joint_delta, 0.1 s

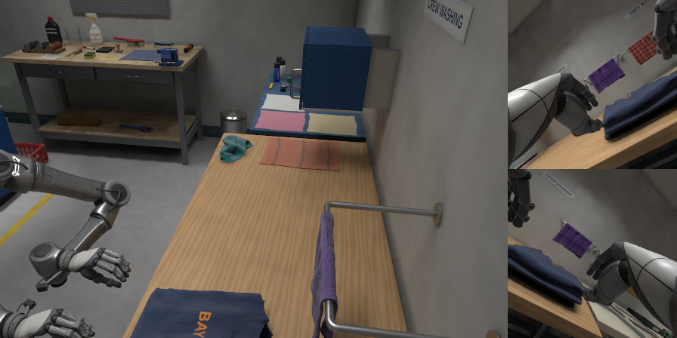R joints 31 38 -82 130 -58 -96 88, 498 -99 902, 82 -3 -57, 57 -2 82, 28, tips 15 28 134, 24 73 135, 7 73 135, -12 73 131. L joints 42 43 -93 131 -53 -99 97, 505 94 904, 82 -3 -57, -57 2 -82, 28, tips 15 -29 134, 25 -73 135, 7 -73 135, -11 -73 132. Torso joints 656. Base. Camera 980 -655 1749, -11 85 -51, 99 13 1

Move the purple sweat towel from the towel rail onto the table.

R497501498495497503506499t500500500i500500500m500501500r500500500 L498499497494497502505501t500500500i500500500m500500500r500500500 T517 B500500500
